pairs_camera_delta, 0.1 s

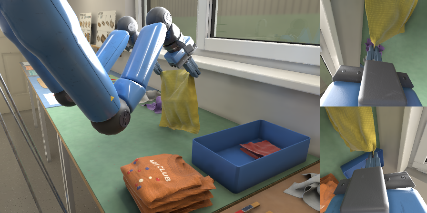R 119 -116 869, 55 61 57, 64 -75 18, 2. L -7 -149 1063, 51 65 56, -67 71 -21, 2. Base. Camera 1209, 0 -95 -32

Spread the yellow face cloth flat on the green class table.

R: position x=+4 y=-11 z=-2 rotation rx=+0.7 ry=+0.4 rz=-1.3 grip=-1 | L: position x=+3 y=-20 z=-3 rotation rx=+1.4 ry=+0.7 rz=-2.2 grip=-1 | base forward=+0 left=+0 turn_left=+0.0
